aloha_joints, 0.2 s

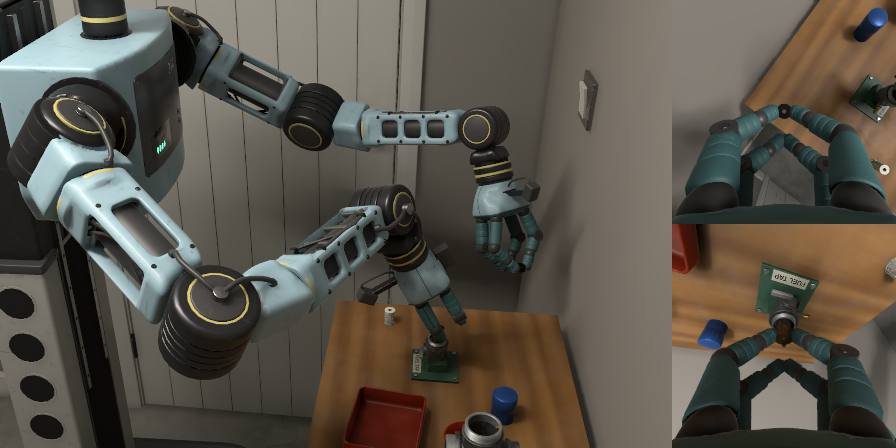R joints 55 39 -70 105 43 -74 -43, 543 -111 80, 46 12 -88, -26 97 0, 10, tips 19 -13 131, 19 13 131, -19 5 127, -19 -5 127. L joints 58 1 -34 50 43 -78 58, 652 22 104, 25 -38 -89, -84 -54 0, 8, tips 19 12 129, 19 -12 130, -19 -5 130, -19 5 130. Torso joints 664. Base. Camera 441 -991 720, -6 88 -48, 100 7 0
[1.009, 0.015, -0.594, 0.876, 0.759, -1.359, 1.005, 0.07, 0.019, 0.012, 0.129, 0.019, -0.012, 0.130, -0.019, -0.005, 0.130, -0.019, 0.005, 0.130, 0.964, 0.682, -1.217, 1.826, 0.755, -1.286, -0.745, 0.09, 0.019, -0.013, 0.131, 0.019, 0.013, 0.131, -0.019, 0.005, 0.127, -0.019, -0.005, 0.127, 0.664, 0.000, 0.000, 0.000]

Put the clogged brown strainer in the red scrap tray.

[1.005, 0.018, -0.595, 0.887, 0.759, -1.362, 1.009, 0.00, 0.019, -0.013, 0.115, 0.019, 0.029, 0.098, -0.019, 0.032, 0.098, -0.019, -0.032, 0.098, 0.992, 0.688, -1.196, 1.857, 0.785, -1.329, -0.745, 0.00, 0.019, 0.004, 0.123, 0.019, -0.012, 0.118, -0.019, -0.011, 0.118, -0.019, 0.010, 0.119, 0.664, 0.000, 0.000, 0.000]
